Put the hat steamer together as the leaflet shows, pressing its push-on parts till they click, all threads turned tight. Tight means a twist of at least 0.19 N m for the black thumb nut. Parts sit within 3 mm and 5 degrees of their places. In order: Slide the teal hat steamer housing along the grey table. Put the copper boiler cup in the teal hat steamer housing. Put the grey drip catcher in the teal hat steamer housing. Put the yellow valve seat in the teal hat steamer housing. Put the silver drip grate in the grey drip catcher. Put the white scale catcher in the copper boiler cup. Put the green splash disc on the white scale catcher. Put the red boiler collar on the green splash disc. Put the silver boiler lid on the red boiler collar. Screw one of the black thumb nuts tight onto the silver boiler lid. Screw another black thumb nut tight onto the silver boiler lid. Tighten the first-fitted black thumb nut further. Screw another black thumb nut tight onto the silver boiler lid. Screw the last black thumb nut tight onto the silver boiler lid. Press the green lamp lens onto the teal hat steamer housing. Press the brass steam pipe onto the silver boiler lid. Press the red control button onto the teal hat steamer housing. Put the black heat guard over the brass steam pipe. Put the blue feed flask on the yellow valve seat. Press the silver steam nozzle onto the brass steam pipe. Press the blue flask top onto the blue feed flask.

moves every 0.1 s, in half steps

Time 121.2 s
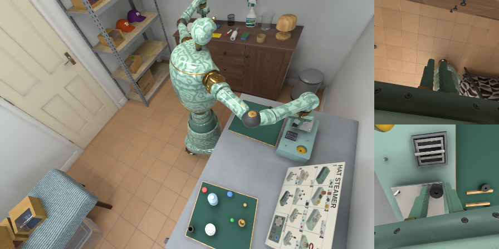C555 R614745390500600500405500532031e544692375 L500713681500600501585501447011e453687635

R500500500500396500500
R500500500500396500500
R500500500500396500500
R498498499500394500500
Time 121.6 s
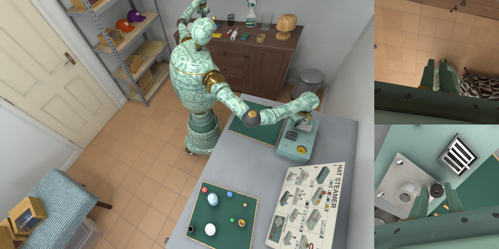C555 R614745390500600499410499455031e544692375 L500713681500600501585501447011e453687635

R498498499500396500500
R500500500502396501500
R500500500502396501500
R500500500500396500500
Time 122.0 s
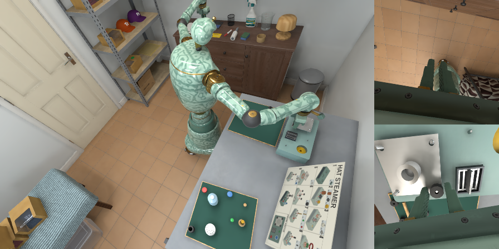C555 R614745390499600500469500405031e544692376 L500713681500600501585501447011e453687635

R498498499501396498500
R498498499501396498500
R498500499500396500500
R500500500500396500500
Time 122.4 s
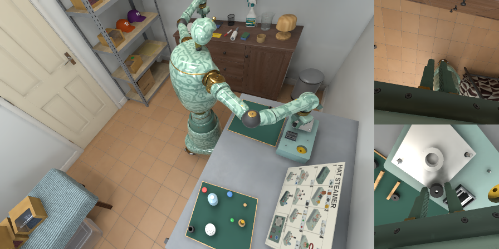C555 R614745390500600499546500411031e544692375 L500713681500600501585501447011e453687635

R500500500500394500500
R500498500500396500500
R498498499500396500500
R498500499500396500500
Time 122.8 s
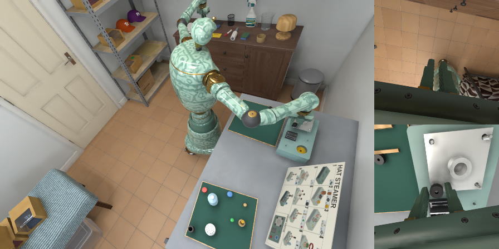C555 R614745390500600499596500470031e544692375 L500713681500600501585501447011e453687635

R500500500500396500500
R500500500499396502500
R500498500499396502500
R500498500502402501500
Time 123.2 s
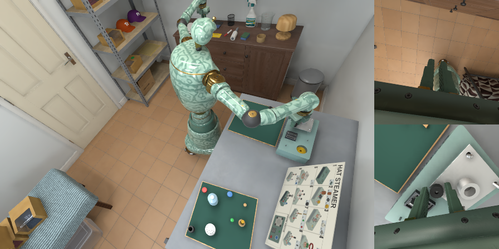C555 R614745390500600499588501547031e544692375 L500713681500600500585501447011e453687635

R498500499502434501500
R498500499500468500500
R500498500500484500500
R500498500500488500500
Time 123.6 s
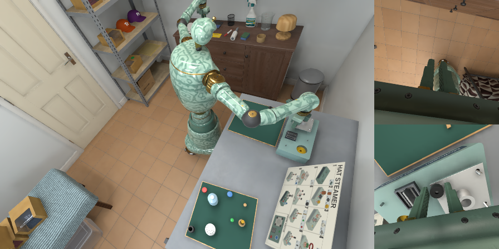C555 R614745390499600500567501574031e544692375 L500713681500600501585501447011e453687635

R500500500500488500500
R500500500500488500500
R500498500500488500500
R498498499500488500500
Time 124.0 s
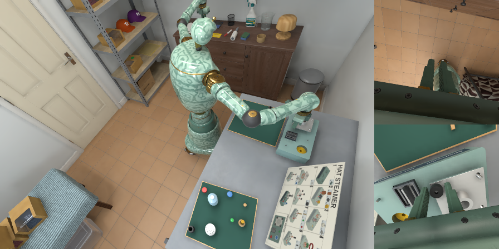C555 R614745390499600500560501580031e544692376 L500713681500600501585501447011e453687635

R498500499500488500500
R500500500500488500500
R500500500500488500500
R500498500501488498500
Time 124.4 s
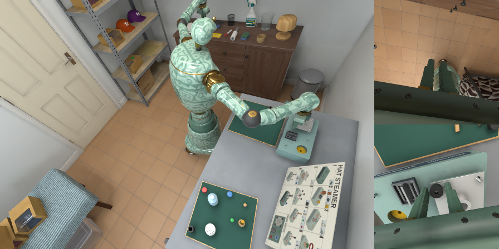C555 R614745390499600500552501585031e544692376 L500713681500600501585501447011e453687635

R498498499501486498500
R499498502500486500500e501492498
R501500503499488502500e504480501 Le498500499
R501498498500488500500
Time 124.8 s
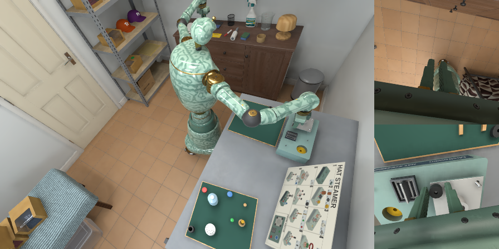C555 R614745391499600500543501590031e544690376 L500713681500600501585501447011e452687635

R497498497500492500500e497494497
R497500497e497498497
Re499496497
R500500500500500500491
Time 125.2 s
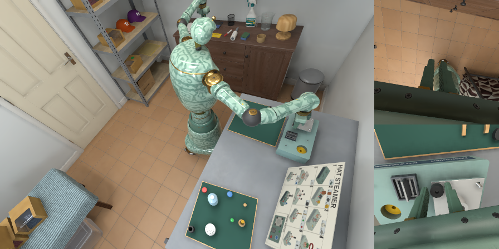C555 R614745390500600500540500592031e544688375 L500713681500600501585501447011e453688635

hold
hold
hold
R498498499500502500500
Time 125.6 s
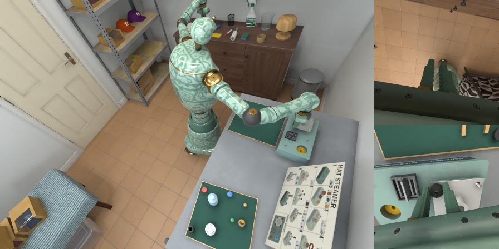C555 R614745390500600500540500592024e544688375 L500713681500600501585501447011e453688635

R498500499500534500497
R498500499500578500500
R498500499500602500500
R500500500500608500500e499498497
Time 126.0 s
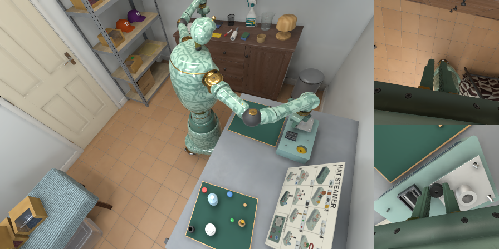C555 R614745390500600500584500554024e544689375 L500713681500600501585501447011e453688635

R498500499500608500500
R498500499498608499500
R498500499498610499500
R498500499500610500500
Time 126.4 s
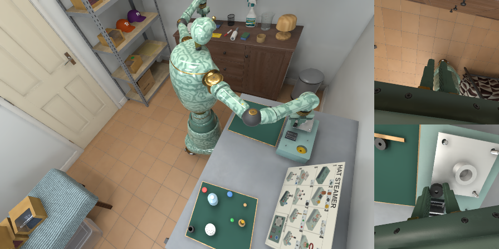C555 R614745390500600499597500475024e544688375 L500713681500600501585501447011e453688635

R500500500500608500500
R500500500500610500500
R500500500500610500500
R498500499500610500500
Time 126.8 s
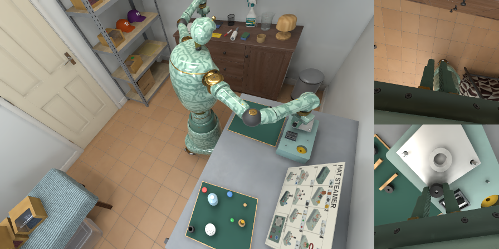C555 R614745390499600500546500411024e544689375 L500713681500600501585501447011e453688635

R498500499500608500500
R498500499500608500500
R498500499498610499500
R500500500500610500500
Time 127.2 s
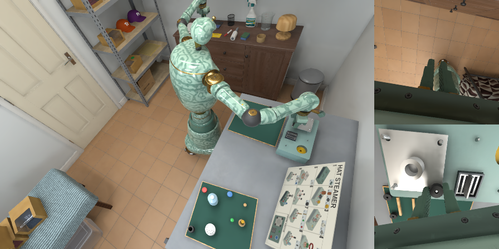C555 R614745390500600500466500406024e544689375 L500713681500600501585501447011e453688635

R500500500500608500500e501498498
R500500500500610500500
R498500499500610500500
R498500499500610500500
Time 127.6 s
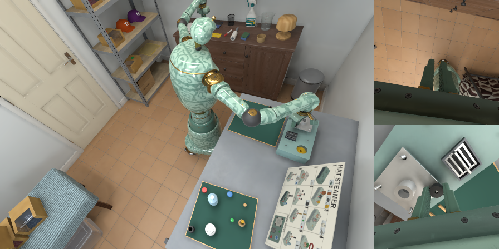C555 R614745390500600500408500461024e544689375 L500713681500600501585501447011e453688635

R498500499500608500500
R498500499500610500500
R500500500500610500500
R500500500500610500500
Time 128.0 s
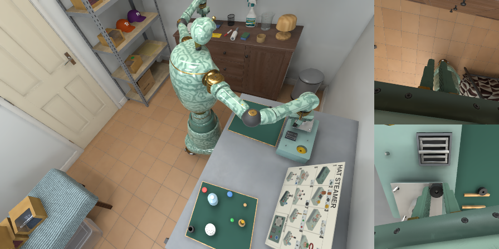C555 R614745390500600500409500542024e544690375 L500713681500600501585501447011e453688635

R498500499500608500500
R498500499500610500500
R498500499500610500500
R498500499500608500500
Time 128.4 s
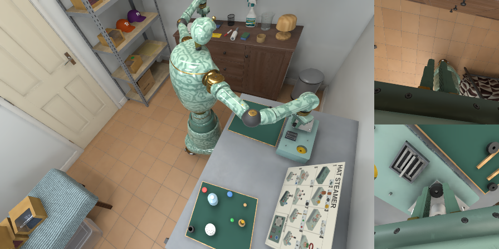C555 R614745390500600500469500595024e544690375 L500713681500600501585501447011e453688635

R498500499500576500500e501498498
R498500499500532500500
hold
Re501498498
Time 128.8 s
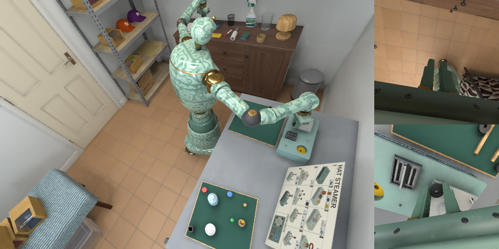C555 R614745390500600500493500600024e544690375 L500713681500600501585501447011e453688635

hold
hold
R498500499500500500507
hold
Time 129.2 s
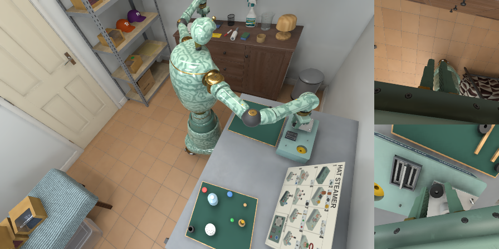C555 R614745390500600500493500600031e544689375 L500713681500600501585501447011e453688635

R500498500500498500500
R500498500500466500500
R500500500500422500500
R500500500500398500500
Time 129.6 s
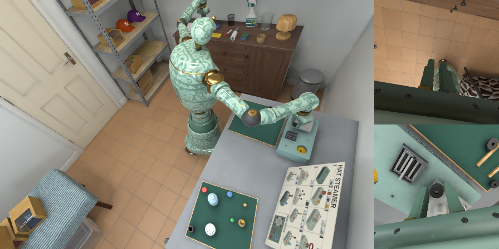C555 R614745390500600500457500590031e544689375 L500713681500600501585501447011e453688635

R500498500500390500500
R500498500500390500500
R498500499500390500500
R498500499500390500500
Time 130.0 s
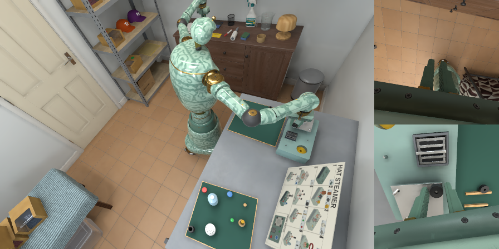C555 R614745390500600500404500528031e544690375 L500713681500600501585501447011e453688635

R500498500500390500500
R500498500500390500500
R500500500500390500500
R500500500500390500500
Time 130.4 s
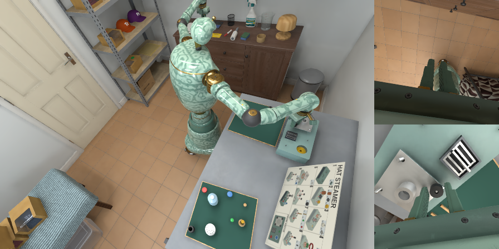C555 R614745390500600500415499448031e544690375 L500713681500600501585501447011e453688635

R500500500500390500500
R498500499500392500500
R498498499500392500500
R500498500500390500500
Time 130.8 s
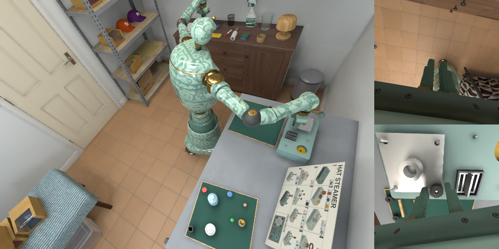C555 R614745390500600499481499402031e544690375 L500713681500600501585501447011e453688635

R500500500500390500500
R500500500502390501500
R498498499502390501500
R498498499500392500500
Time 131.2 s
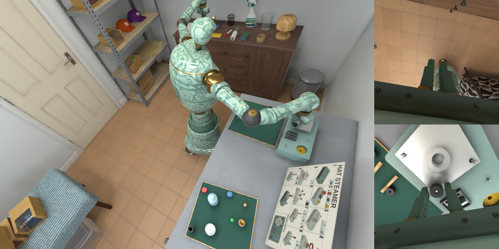C555 R614745390500600500560500420031e544690375 L500713681500600501585501447011e453688635

R500500500500390500500e501494498
R500500500500390500500
R500498500500390500500
R498500499500392500500
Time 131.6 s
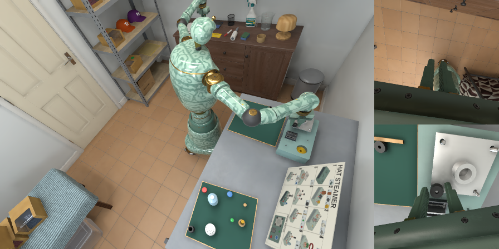C555 R614745391500600499600500490031e544689375 L500713681500600501585501447011e453687635

R500500500500392500500
R501500498500390500500
R500500500500392500500
R498498499500420500500
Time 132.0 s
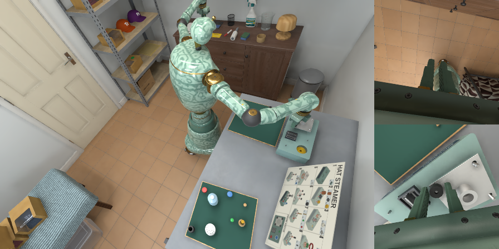C555 R614745391500600499577500564031e544689375 L500713681500600501585501447011e453687635

R498498499500458500500
R500498500500480500500
R500500500500486500500
R500500500500486500500
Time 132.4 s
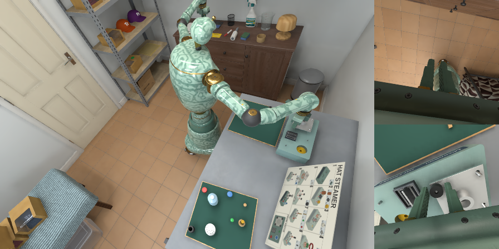C555 R614745390500600499564500577031e544689375 L500713681500600501585501447011e453687635

R498500499500488500500
R498498499500488500500
R500498500500486500500
R500498500500486500500
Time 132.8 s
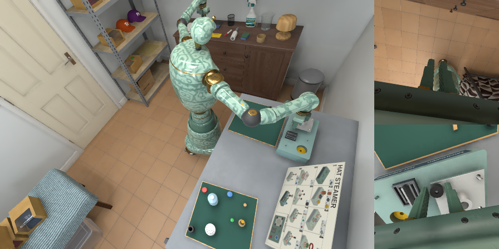C555 R614745390500600499556500583031e544689375 L500713681500600501585501447011e453687635

R500500500500486500500
R500500500500486500500
R498500499500488500500
R498498499500488500500
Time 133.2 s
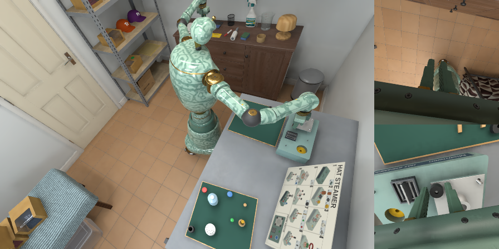C555 R614745390500600499547500588031e544689375 L500713681500600501585501447011e453687635

R499500502500486500500e504490501 Le499500502
R501500503500484500500
R501498498500486500500
R498498495
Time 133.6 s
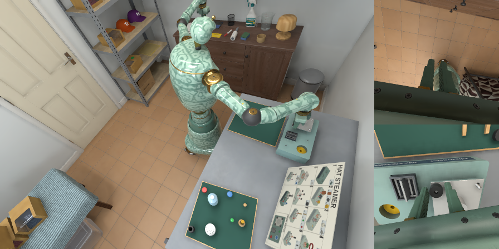C555 R614745390500600499538501593031e544688375 L500713681500600501585501447011e453687635

R499498497
Re501498498
R500498500500500500490
hold
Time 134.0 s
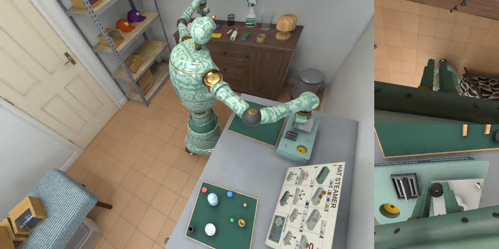C555 R614745390500600499538501593024e544687375 L500713681500600501585501447011e453688635

R498500499500502500500
R498500499500536500500
R498500499500582500500
R498500499500604500500
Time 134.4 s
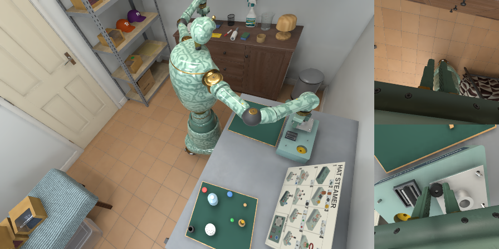C555 R614745390500600499571501570024e544688375 L500713681500600501585501447011e453687635

R498500499500608500500
R498500499500610500500
R500500500500610500500
R500500500500608500500
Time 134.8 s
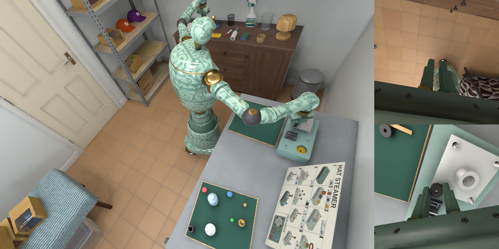C555 R614745390500600499600500495024e544688375 L500713681500600501585501447011e453687635

R500500500500610500500
R500500500500610500500
R500500500500608500500
R500500500498608499500
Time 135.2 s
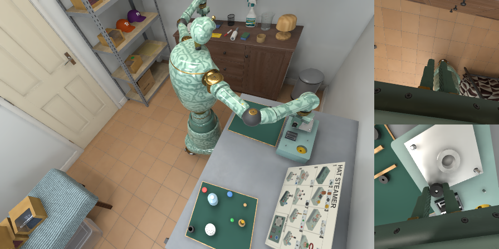C555 R614745390499600500564500423024e544688375 L500713681500600501585501447011e453687635

R500500500498610499500
R500500500500610500500
R501500498500608500500
R501500498498608499500
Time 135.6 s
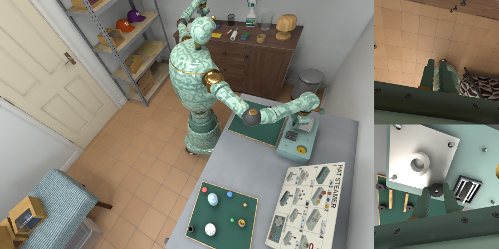C555 R614745390499600500487500401024e544689376 L500713681500600501585501447011e453687635

R501500498498610499500
R501500498498610499500
R501500498498610499500e499498497
R501500498498608499500
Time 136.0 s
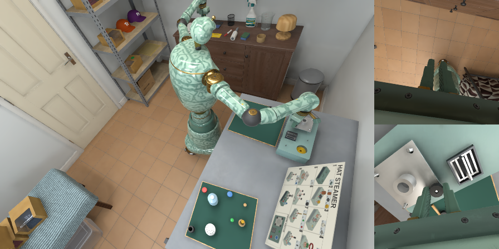C555 R614745390500600500418499443024e544689375 L500713681500600501585501447011e453688635

R501500498500608500500
R501500498500610500500e499498497
R501500498498610499500e499494497
R501500498498610499500
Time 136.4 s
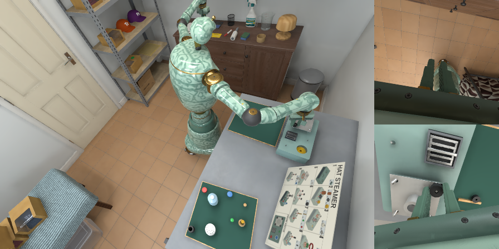C555 R614745391500600499402500522024e544688375 L500713681500600501585501447011e453688635

R501500498500608500500
R499500497500608500500
R499500497500610500500
R498500499500610500500
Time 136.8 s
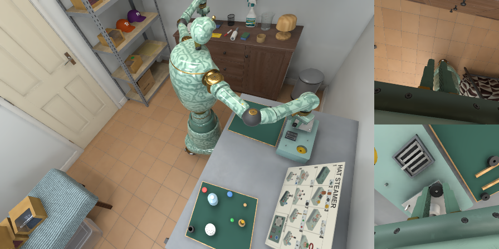C555 R614745390500600500450500586024e544689375 L500713681500600501585501447011e453688635

R498500499500606500500
R498500499500572500500
R498500499498530499500e501498498
hold
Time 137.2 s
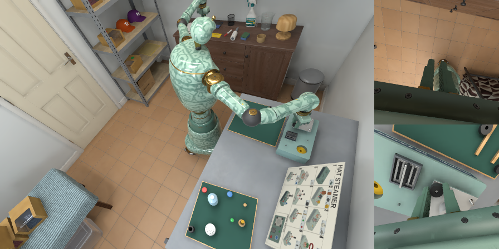C555 R614745390500600499491501600024e544689375 L500713681500600501585501447011e453688635

R498500499500500500500
hold
R498500499500500500510
R498500499500500500507
hold
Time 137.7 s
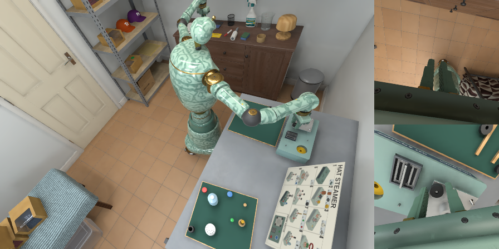C555 R614745390500600499491501600031e544689375 L500713681500600501585501447011e453688635

hold
R500500500500496500500
R500500500500462500500
R500498500500420500500
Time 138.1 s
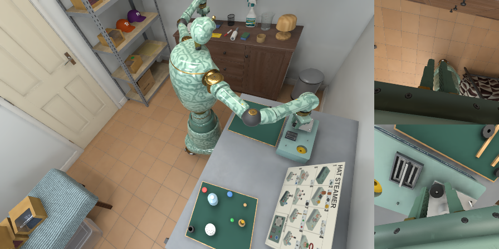C555 R614745390500600499479501598031e544689375 L500713681500600501585501447011e453688635

R500498500500398500500
R500500500499392502500
R500500500499390502500
R500500500500390500500
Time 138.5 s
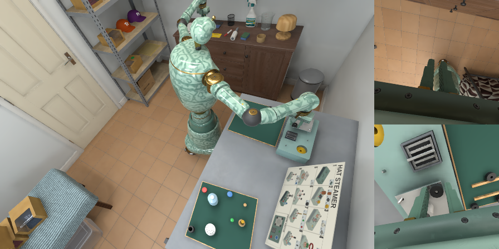C555 R614745390499600499415500553031e544689376 L500713681500600501585501447011e453688635

R498498499500390500500
R498498499500390500500
R500500500500390500500
R500500500500392500500
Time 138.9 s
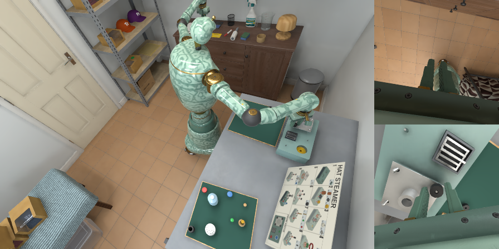C555 R614745390500600499404500473031e544689375 L500713681500600501585501447011e453688635

R500498500500390500500
R498498499500390500500
R498500499500392500500
R501500498500392500500
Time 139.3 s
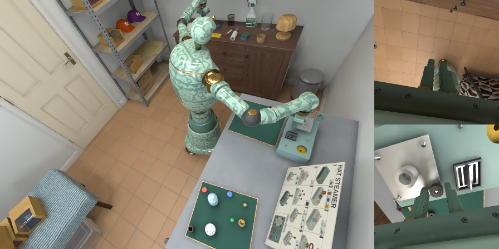C555 R614745390500600499455499411031e544689375 L500713681500600501585501447011e453688635

R500500500500390500500
R500498500500390500500
R498498499500390500500
R498500499499392502500e503494499
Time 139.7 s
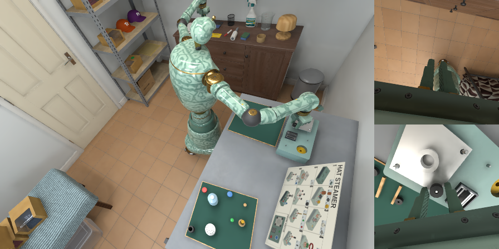C555 R614745390500600499536499407031e544689375 L500713681500600501585501447011e453688635

R500500500499390502500
R500498500502390501500
R498500499502390501500
R500500500500392500500
